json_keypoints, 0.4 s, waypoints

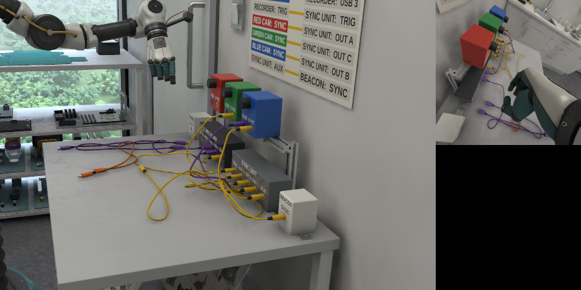R 565 -426 194, 18 -7 -98, -49 -87 -3, 4, tips 18 33 106, 18 62 108, 6 43 74, -10 40 66, -22 39 60. Base. Camera -246 -1630 494, 60 73 -31, 78 -63 3
{"arm": {"points": [543.1, -417.0, 311.8, 570.8, -415.1, 194.4, 558.8, -436.4, 193.7], "thumb": [17.7, 33.0, 106.4], "index": [17.9, 61.5, 107.7], "middle": [6.5, 43.2, 74.3], "ring": [-9.8, 40.1, 66.0], "little": [-21.7, 38.9, 59.9]}, "base": [0.0, 0.0, 0.000]}

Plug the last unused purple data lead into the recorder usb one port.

{"arm": {"points": [543.0, -416.7, 205.5, 570.7, -414.8, 88.1, 558.7, -436.2, 87.5], "thumb": [17.7, 33.1, 106.3], "index": [17.9, 61.2, 107.7], "middle": [6.4, 43.4, 74.5], "ring": [-9.9, 40.0, 66.0], "little": [-21.4, 39.6, 59.8]}, "base": [0.1, -0.2, 0.000]}
